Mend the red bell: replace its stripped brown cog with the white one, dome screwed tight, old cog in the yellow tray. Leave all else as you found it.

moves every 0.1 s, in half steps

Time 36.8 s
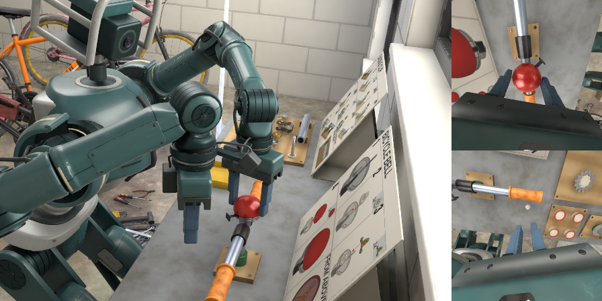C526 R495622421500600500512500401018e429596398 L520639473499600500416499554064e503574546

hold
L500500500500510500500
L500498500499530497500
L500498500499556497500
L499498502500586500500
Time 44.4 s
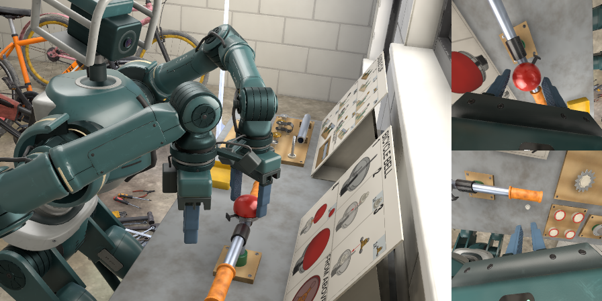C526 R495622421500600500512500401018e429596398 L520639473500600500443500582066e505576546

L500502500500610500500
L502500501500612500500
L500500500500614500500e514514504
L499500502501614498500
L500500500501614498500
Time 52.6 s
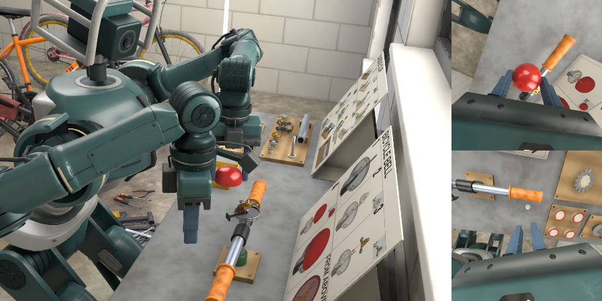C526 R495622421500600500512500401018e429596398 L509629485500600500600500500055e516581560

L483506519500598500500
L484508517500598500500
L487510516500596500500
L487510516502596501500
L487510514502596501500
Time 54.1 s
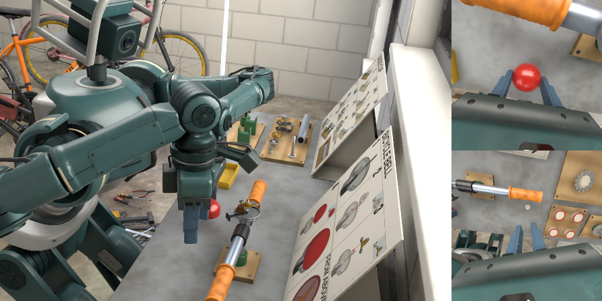C526 R495622421500600500512500401018e429596398 L499657496500600500477500403055e527605566

L500536500
L500520500
hold
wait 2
L500500500
L500502500
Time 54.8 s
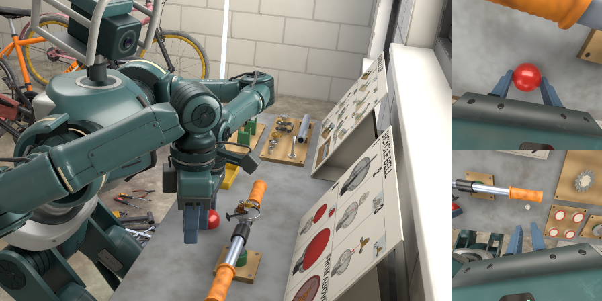C526 R495622421500600500512500401018e429596398 L499662496500600500478500403055e527608566

L500504500
L500506500500502500500
L500506500
L500506500
L500504500
L500500500
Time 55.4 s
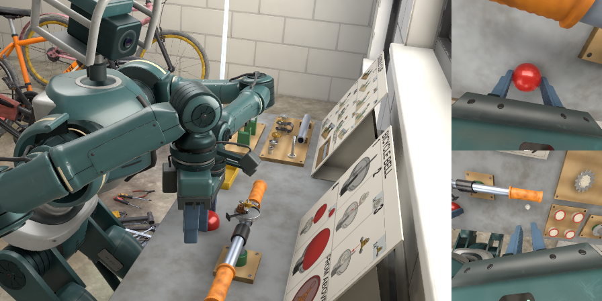C526 R495622421500600500512500401018e429596398 L499663496499600500477500403055e527609566

hold
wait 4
L500500500500500500512
hold
hold
hold
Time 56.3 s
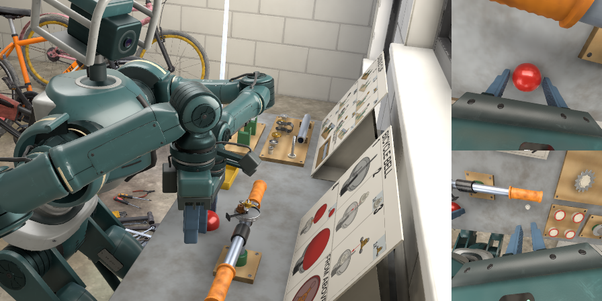C526 R495622421500600500512500401018e429596398 L499663496500600500477500403067e527609566

L500492500
L500472500
L500450500498500499460
L500428500498500499460
L500412500500500500462
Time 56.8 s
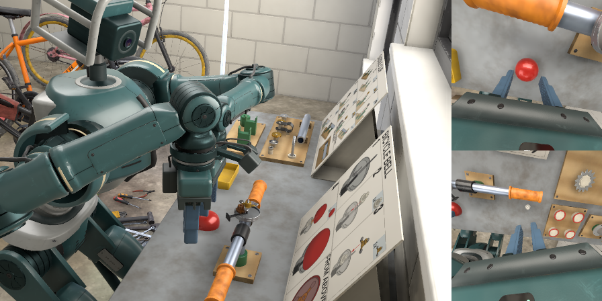C526 R495622421500600500512500401018e429596398 L499651496500600499477499403049e527604566

L502400496
L510402487
L528414466e475446476
L544434447e467446464
L555458437e469466454
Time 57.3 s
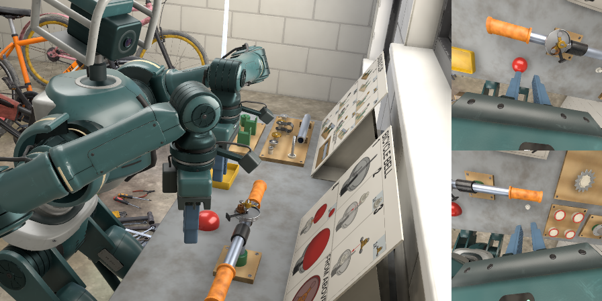C526 R495622421500600500512500401018e429596398 L506630488500600500477500403024e521590561

L558478436
L555490438
L547502446
L538516457
L527530472
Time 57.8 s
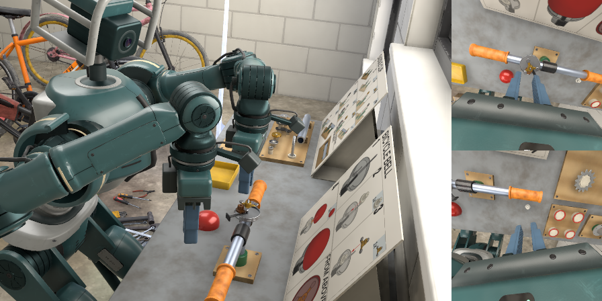C526 R495622421500600500512500401018e429596398 L519629474499600500477500403024e515590548

L514538487
L504536495
L500528500
L500518500
hold
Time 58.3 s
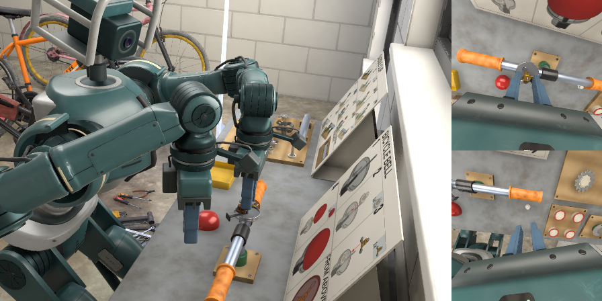C526 R495622421500600500512500401018e429596398 L520637473500600500477500403024e516594547

L500502500
hold
hold
hold
hold
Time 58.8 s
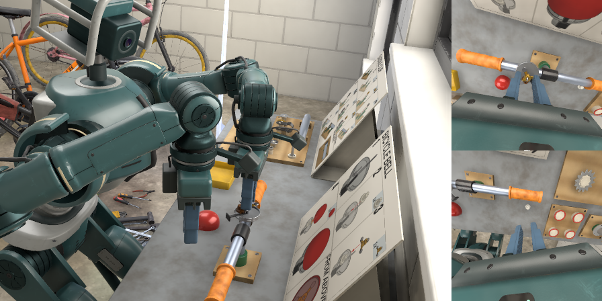C526 R495622421500600500512500401018e429596398 L520637473500600500477500403024e516595547

L500500500500500500476
hold
L501500498
L500500500
hold
hold
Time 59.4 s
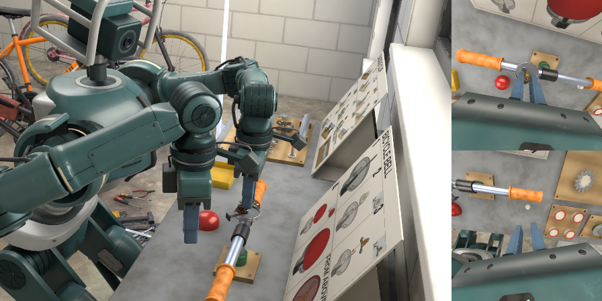C526 R495622421500600500512500401018e429596398 L520637473500600500477500403012e516595547

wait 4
L500492500
L500484500
L500472500
R501500503 L500464500
R507500518500504500500 L499456506
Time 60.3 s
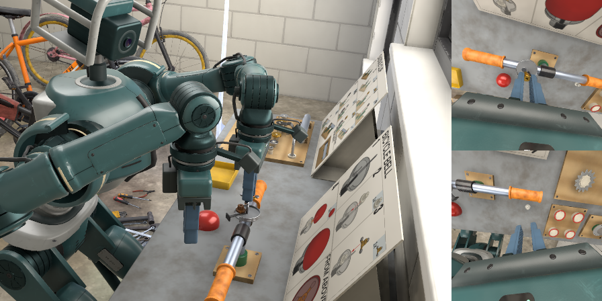C526 R495622421500600500512500401018e429596398 L520631473500600500477500403012e515592546

R517502538500508500500 L502452516e491466511
R528502557500510500500 L505460539e501460538
R534502573500514500500 L509474560
R540502589500516500500 L510488578
R543502597500518500500e559446536 L512496590
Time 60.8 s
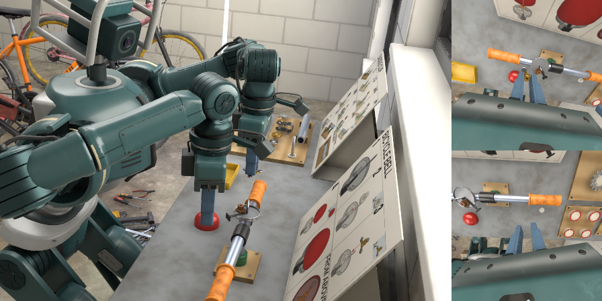C526 R502622437500600500501500400018e438588402 L521623485500600500477500403012e517585558

R545502599500518500500e561446541 L512498599
R545502599500520500500e565450547 L514498604
R545504599501520498500e567456552 L514500606e514500604
R543504597501518498500e563460555 L515500608e499488608
R539512586503516499500e558470553 L513498608e493490608
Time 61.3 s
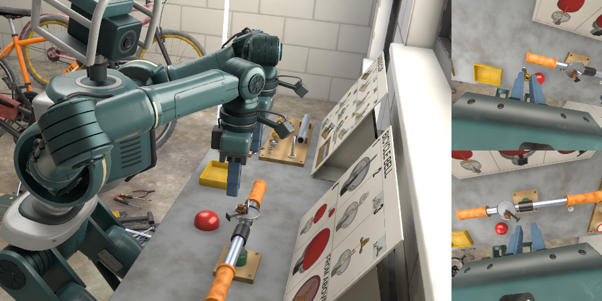C526 R513623464500600499484499401018e456575416 L524623512500600499477500403012e522585586

R535524571503514499500 L513498608e491504603
R522540544500510500500 L515500607e488516599
R509550519500504500500 L515498607e483520597
R503546503 L514498606e474518596
R500534500 L514498606e462508595
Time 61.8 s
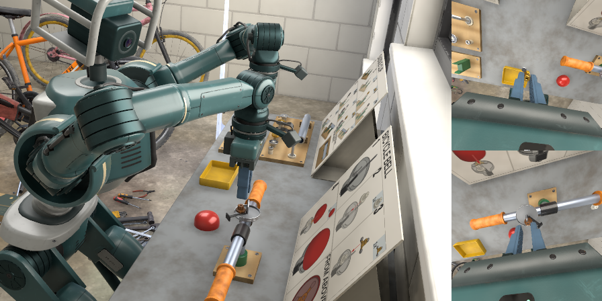C526 R518633474500600500477500403018e464574422 L528622540500600499477499403012e517588612

R500518500 L515500608e457510590
L513498608e457522586
L513500608e458532578
L515500607e454532572
L515498607e445522568
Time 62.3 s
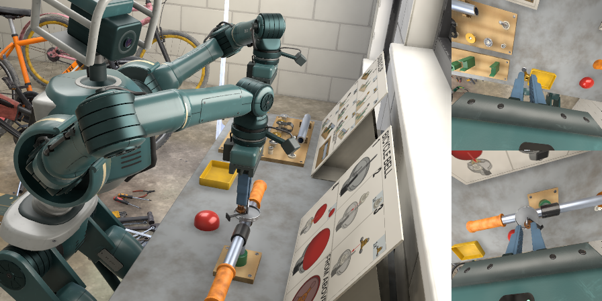C526 R518636474500600500477500403018e464575421 L531622569500600500477500403012e505594635

L514498606e446522560
L513498597e455528550
L511500585e464530539
L508500567e471520527
L506500548500500500500e474508519
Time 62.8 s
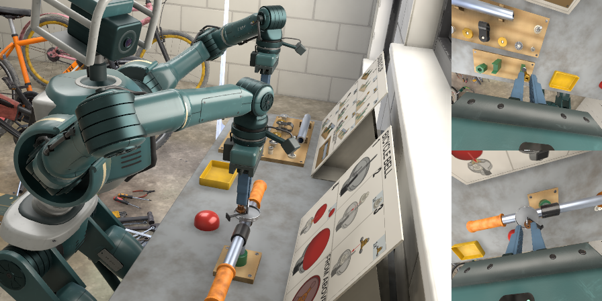C526 R518635474500600500477500403018e464574421 L534622593500600500477500403012e494600647

L504500526
hold
hold
hold
hold
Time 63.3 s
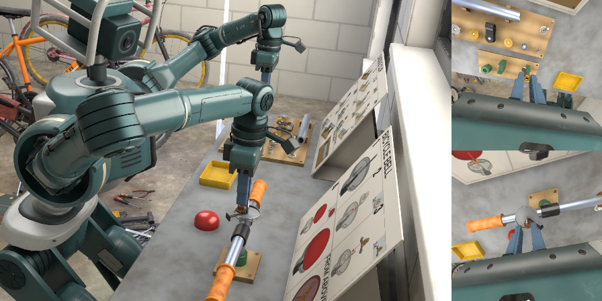C526 R518635474500600500477500403018e464574421 L535622596500600500477500403012e492601648

R496508498
R493516497
R494520498
R500516500
hold
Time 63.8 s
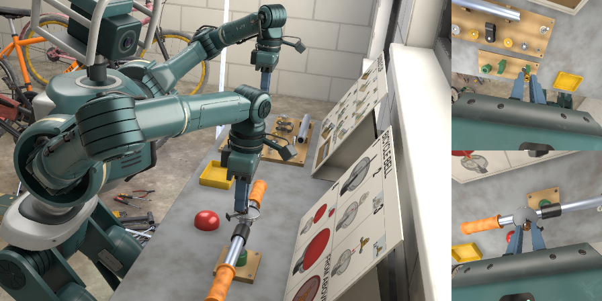C526 R517639474500600500477500403018e465576420 L535622596500600500477500403012e492601648

R500502500
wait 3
R500502500
hold
R500504500
R500504500
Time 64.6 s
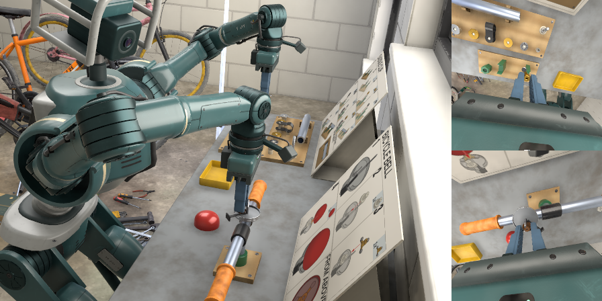C526 R517640474500600500477500403018e465576420 L535622596500600500477500403012e492601648

R500504500
R500504500
R500504500
R500504500
R500500500
hold
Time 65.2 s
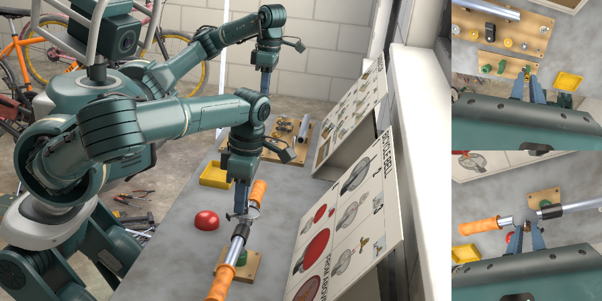C526 R517640474500600500477500403018e465576420 L535622596500600500477500403012e492601648

hold
hold
hold
hold
hold
R500498500500500500482
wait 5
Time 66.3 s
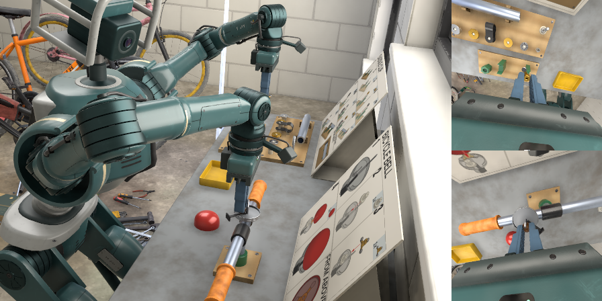C526 R517640474500600500477500403012e465576420 L535622596500600500477500403012e492601648

R500492500
R500482500
R500470500
R498462499
R498452506
